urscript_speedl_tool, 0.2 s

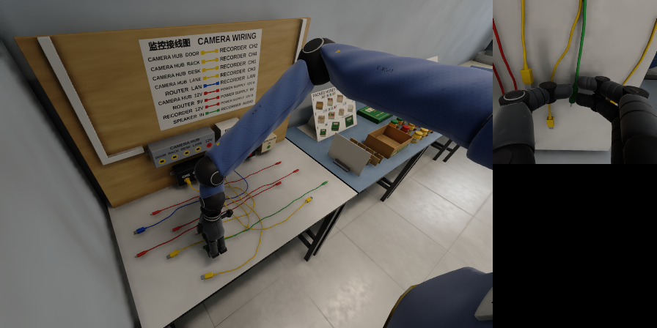R -89 788 398, -7 100 -7, 56 -1 -83, 4, tips 0 -15 158, 15 12 159, -15 11 160. Base. Camera 822, 4 68 74, 100 -6 0

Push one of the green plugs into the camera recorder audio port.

speedl(in_tool([-0.002, 0.002, -0.019, 0.00, 0.00, 0.00]), a=5)
rq_move(255)
set_thumb([0.000, 0.011, -0.003])
set_index([0.000, -0.009, 0.000])
set_middle([0.000, -0.006, -0.004])
set_base([0.000, 0.000, 0.00])
